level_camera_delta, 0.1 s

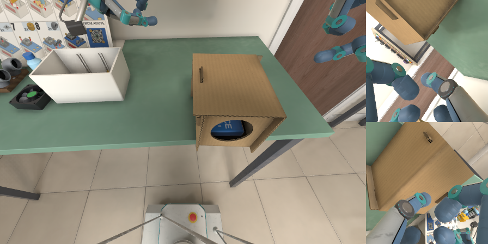R 199 104 196, -56 83 3, -83 -56 4, 9, tips 0 -3 125, 19 0 91, 0 19 91, -19 0 91. L -64 112 338, 83 55 3, -55 83 0, 6, tips 0 0 124, 19 0 91, 0 -20 91, -19 0 91. Base. Head 0 54. Camera 322, 0 81 58, 100 0 0

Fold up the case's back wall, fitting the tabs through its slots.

R545497505500500500498t500503499i501500500m500500500r500500500 L498497499500500500499i499500501m500500500r500500500 E500500
